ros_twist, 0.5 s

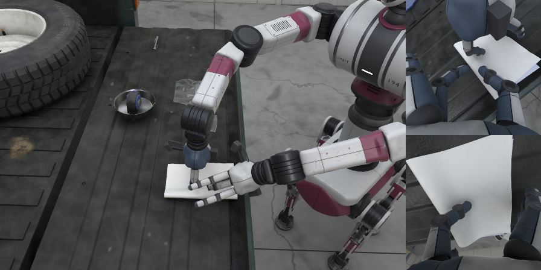R 761 -188 16, 0 0 -100, -80 -60 0, 89, tips 0 -12 143, 23 94 135, 0 94 136, -23 94 135. L 770 -103 77, 29 -71 -64, -94 -9 -32, 18, tips 0 19 145, 23 -100 131, 0 -17 146, -23 -103 129. Camera 1270 353 882, -51 -53 -68, -73 69 2

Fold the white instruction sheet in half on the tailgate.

right_twist: {linear: {x: 0.000, y: 0.000, z: 0.000}, angular: {x: 0.00, y: 0.00, z: 0.00}}
right_gripper: {position: 0.091}
right_thumb: {thumb_x: 0.000, thumb_y: 0.000, thumb_z: 0.000}
right_index: {index_x: 0.000, index_y: 0.000, index_z: 0.000}
right_middle: {middle_x: 0.000, middle_y: 0.000, middle_z: 0.000}
right_ring: {ring_x: 0.000, ring_y: 0.000, ring_z: 0.000}
left_twist: {linear: {x: 0.022, y: -0.019, z: -0.027}, angular: {x: -0.05, y: 0.02, z: 0.14}}
left_gripper: {position: 0.018}
left_thumb: {thumb_x: 0.000, thumb_y: 0.000, thumb_z: 0.000}
left_index: {index_x: 0.000, index_y: 0.000, index_z: 0.000}
left_middle: {middle_x: 0.000, middle_y: 0.000, middle_z: 0.000}
left_ring: {ring_x: 0.000, ring_y: 0.000, ring_z: 0.000}
